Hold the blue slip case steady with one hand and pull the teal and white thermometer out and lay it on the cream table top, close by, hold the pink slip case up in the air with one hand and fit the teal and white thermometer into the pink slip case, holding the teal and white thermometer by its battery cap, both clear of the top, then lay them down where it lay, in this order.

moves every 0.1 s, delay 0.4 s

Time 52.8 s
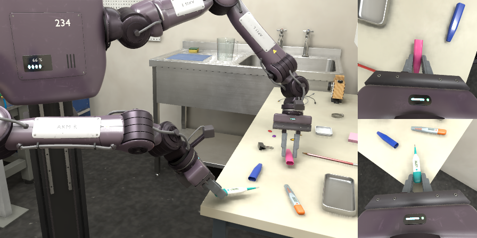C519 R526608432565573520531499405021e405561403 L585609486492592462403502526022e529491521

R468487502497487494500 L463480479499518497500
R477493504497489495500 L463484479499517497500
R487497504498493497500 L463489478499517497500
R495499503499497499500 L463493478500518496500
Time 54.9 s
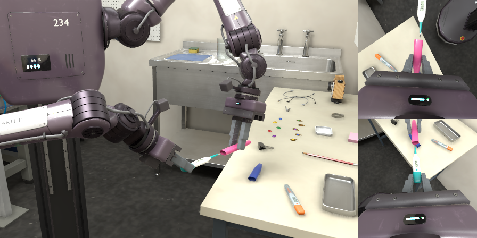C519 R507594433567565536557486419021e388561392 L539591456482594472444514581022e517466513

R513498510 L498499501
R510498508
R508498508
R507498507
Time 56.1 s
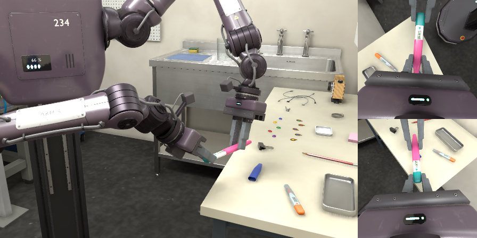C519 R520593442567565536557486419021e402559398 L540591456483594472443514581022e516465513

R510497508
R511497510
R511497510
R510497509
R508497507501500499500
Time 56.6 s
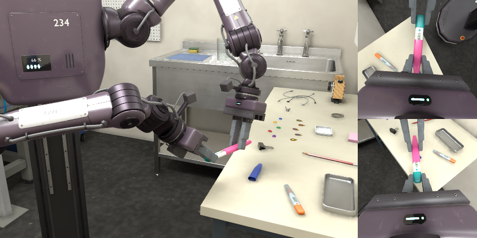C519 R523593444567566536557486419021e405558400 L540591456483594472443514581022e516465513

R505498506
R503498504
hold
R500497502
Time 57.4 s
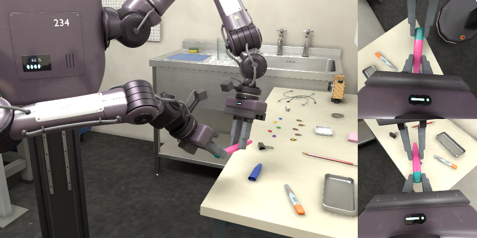C519 R528592448567565536557487419021e409556403 L540591457483595472443514581022e516465513

hold
hold
R499499501500500499523
hold
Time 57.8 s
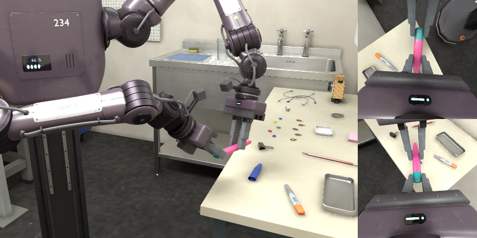C519 R527592447567565536557486419021e409556402 L540591456483594472443514581022e516465513

hold
hold
hold
hold
hold
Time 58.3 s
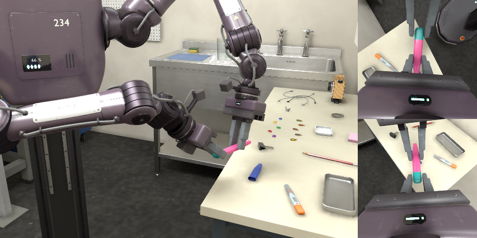C519 R527592447567565536557486419034e408556402 L539592456482594472444514581022e516466513

hold
R495496498
R490491496 L500499501
R484485493 L503498503
R479480490e488501490 L508498507500498500500
R476477489 L516498512500495501500
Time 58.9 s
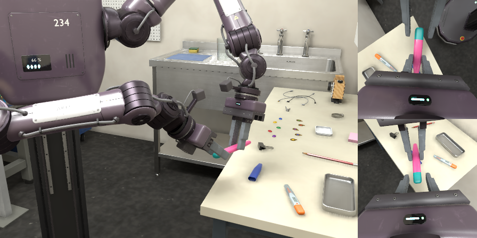C519 R527592447567565536557486419044e408557402 L539592456482594472444514581022e517466513

R477479490 L524499516500491502500
R483484493 L530500520500487503500
R489490496 L534501522499484503500
R495495498 L536502523500483504500
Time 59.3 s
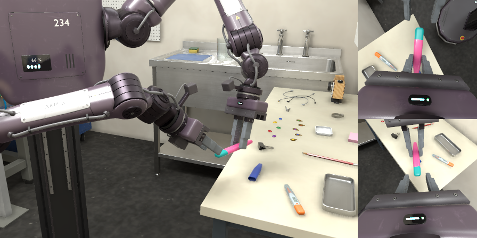C519 R520585443568565536556486419044e402557397 L542591458482594471442514580022e517466514

L536504523500483504500
L535508523500483503500
L535510523500483503500
L535514524501483503500
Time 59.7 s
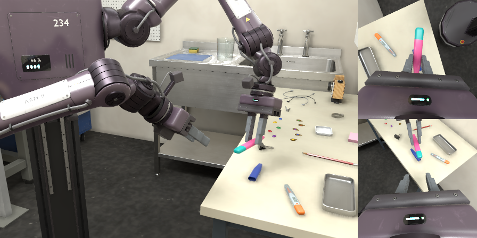C519 R514579440567565536556486419044e399556394 L554592466484593468428511569022e518469518

R498499501 L535518524501483503500
L531523521501485503500
L525525517501487502500
L516525511501491500500
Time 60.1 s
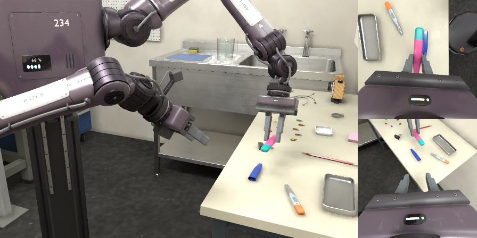C519 R514579440567565536557486419044e399556394 L572596478487592464411505545022e523480523

R498499500 L508524507501495500500
L503520503
L500514501
L499508500
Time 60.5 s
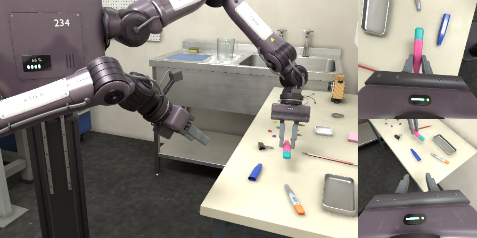C519 R514579440567565536557486419044e399556394 L584605486490592462404501526022e528490524

L498503500500500500522
L498500501
hold
hold
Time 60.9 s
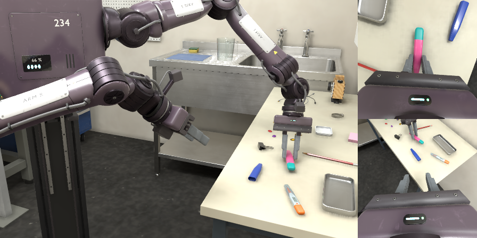C519 R514579440567565536557486419044e398556394 L587615487492592463402500522022e531499524

hold
hold
hold
hold
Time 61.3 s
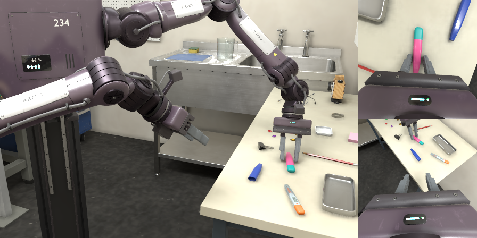C519 R513579440567565536557486419044e399556394 L587616487492592463402500522044e531499524

L499495502
L499490504
L500482507
L500474510
L501469512
L501467513
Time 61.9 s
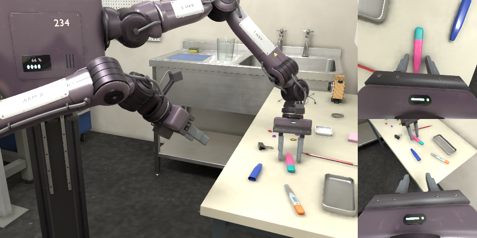C519 R514579440567565536557486419044e399556394 L587615488492592463402500522044e531498524

L501469513
L501472511
L500480508
L500487505
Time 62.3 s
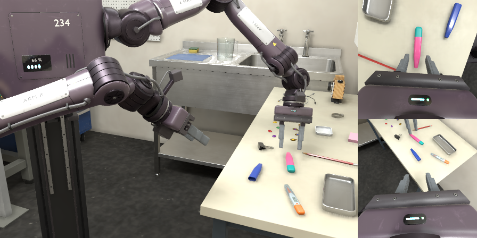C519 R514579440567565536557486419044e399556394 L588604492492592463402500522044e527488525

hold
L499498501
hold
hold
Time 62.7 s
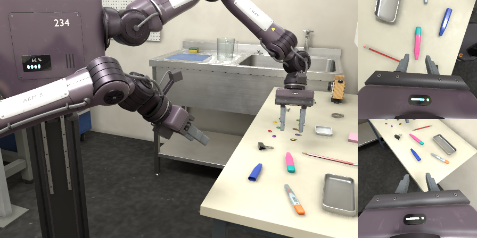C519 R514579440567565536557486419044e399556394 L589594496492592463402500522044e524483526

hold
hold
hold
hold
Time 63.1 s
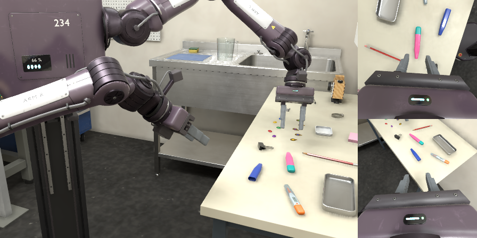C519 R514579440567565536557486419044e399556394 L589593497492592463402500522044e524483526

hold
hold
hold
hold
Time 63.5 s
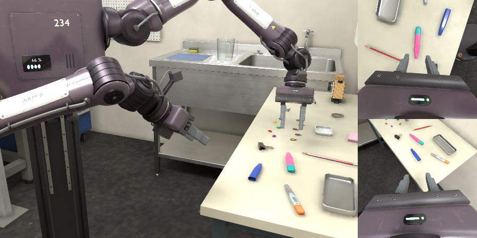C519 R514579440567565536557486419044e399556394 L589593497492592463402500522044e524483526

hold
hold
hold
hold
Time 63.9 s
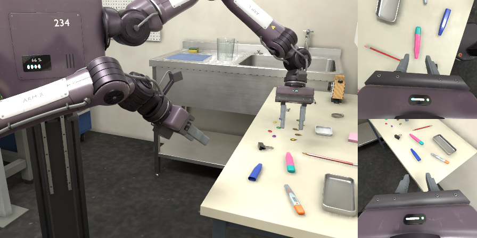C519 R514579440567565536557486419044e399556394 L589593497492592463402500522044e524483526

done
